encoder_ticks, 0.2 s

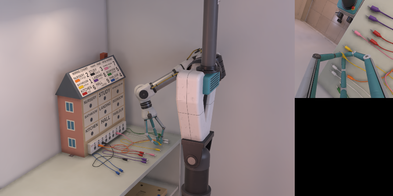R joints 73 71 -105 104 88 -78 33, 370 -452 36, -33 1 -94, 94 0 -33, 9, tips 0 -13 198, 9 4 199, -9 4 199. Torso joints 522. Base. Camera -472 1439 1011, 41 -85 -33, -90 -43 -1
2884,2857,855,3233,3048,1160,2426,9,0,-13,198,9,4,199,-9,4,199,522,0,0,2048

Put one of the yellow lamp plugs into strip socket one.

2886,2853,856,3231,3052,1153,2427,0,0,-8,197,-1,0,195,1,1,196,521,0,0,2048
